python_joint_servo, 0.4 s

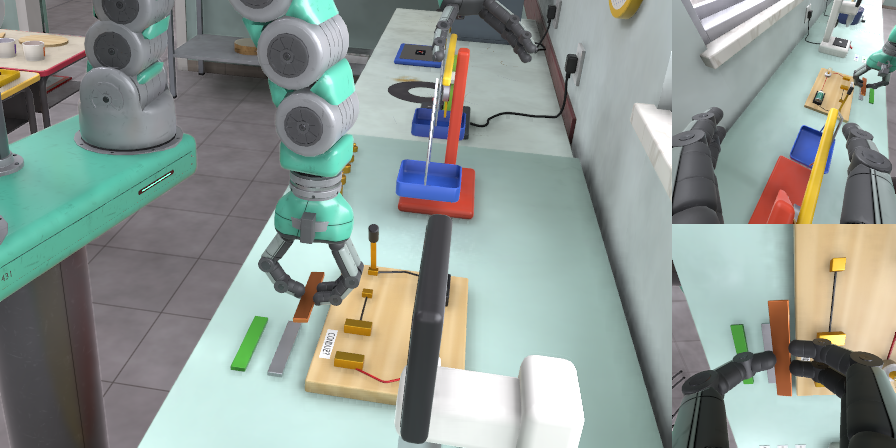R joints -10 9 -7 27 19 14 -10, 534 -91 59, 0 1 -100, 98 21 0, 12, tips 0 -16 130, 12 13 131, -12 13 131. L joints 13 7 27 20 7 23 -6, 623 356 283, 48 -65 -58, -81 -58 -2, 126, tips 0 75 145, 12 -74 147, -12 -74 147. Camera 843 -834 574, -32 83 -45, 93 38 5
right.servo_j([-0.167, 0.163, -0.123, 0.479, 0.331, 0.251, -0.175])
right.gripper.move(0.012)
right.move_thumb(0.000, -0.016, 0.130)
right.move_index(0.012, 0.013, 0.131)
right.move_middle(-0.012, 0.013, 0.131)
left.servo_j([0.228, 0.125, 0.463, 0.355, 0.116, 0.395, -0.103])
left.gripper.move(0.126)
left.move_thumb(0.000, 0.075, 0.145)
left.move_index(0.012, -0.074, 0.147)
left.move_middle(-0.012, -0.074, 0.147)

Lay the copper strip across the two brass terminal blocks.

right.servo_j([-0.079, 0.201, -0.133, 0.420, 0.291, 0.287, -0.174])
right.gripper.move(0.000)
right.move_thumb(0.000, -0.004, 0.122)
right.move_index(0.012, 0.004, 0.126)
right.move_middle(-0.012, 0.003, 0.126)
